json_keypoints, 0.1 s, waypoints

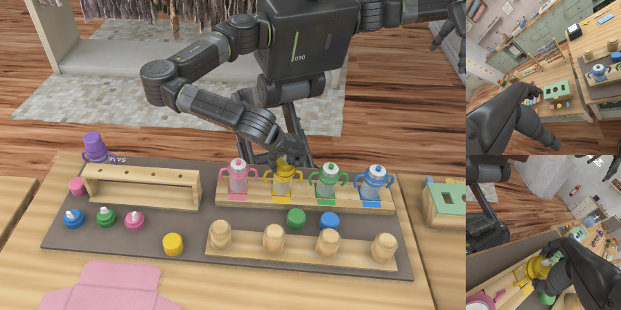R 431 -228 141, 0 0 -100, -16 99 0, 46, tips 16 16 124, 24 77 125, 6 77 125, -10 40 62, -21 40 56. L 375 244 351, 0 0 -100, -100 0 0, 96, tips 15 12 123, 21 -106 124, 4 -106 125, -13 -107 122, -28 -104 102. Base. Camera 1028 -556 855, -67 20 -71, 30 95 -1
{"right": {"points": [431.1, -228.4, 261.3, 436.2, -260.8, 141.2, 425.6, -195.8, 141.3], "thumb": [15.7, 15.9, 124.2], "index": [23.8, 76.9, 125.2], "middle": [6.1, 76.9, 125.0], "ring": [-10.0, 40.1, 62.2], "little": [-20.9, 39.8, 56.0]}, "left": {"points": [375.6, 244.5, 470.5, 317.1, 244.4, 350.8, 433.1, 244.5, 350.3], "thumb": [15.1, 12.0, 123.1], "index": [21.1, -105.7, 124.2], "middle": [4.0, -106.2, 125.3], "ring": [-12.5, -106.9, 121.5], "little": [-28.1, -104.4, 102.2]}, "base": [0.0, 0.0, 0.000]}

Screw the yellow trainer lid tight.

{"right": {"points": [429.5, -229.1, 261.9, 423.1, -254.0, 141.9, 436.3, -204.4, 141.8], "thumb": [18.9, 53.8, 112.2], "index": [21.6, 56.7, 120.5], "middle": [5.8, 58.5, 119.2], "ring": [-10.0, 40.1, 59.2], "little": [-20.5, 39.5, 54.5]}, "left": {"points": [374.6, 244.5, 471.0, 316.5, 244.4, 351.1, 432.5, 244.6, 350.9]}, "base": [-0.2, -0.1, 0.001]}
